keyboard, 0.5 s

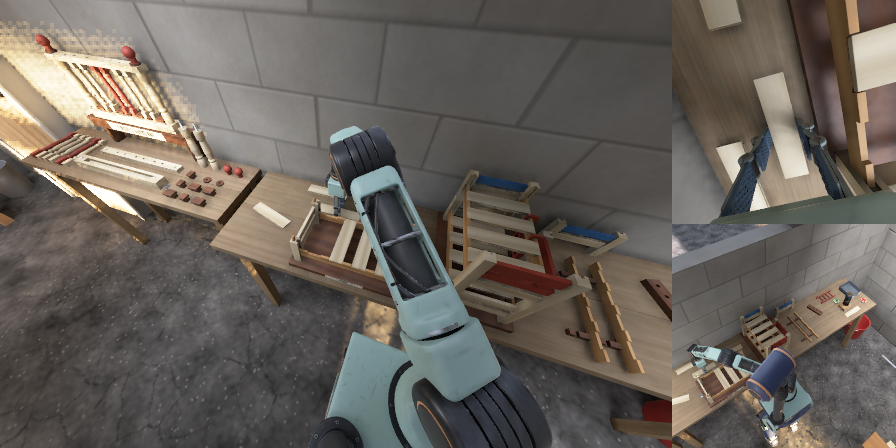R 15 691 597, 0 100 0, -33 0 -94, 43. Base. Camera 714, 0 80 61, 100 0 0

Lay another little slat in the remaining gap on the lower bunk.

> a2 r70 s6 q3 x9
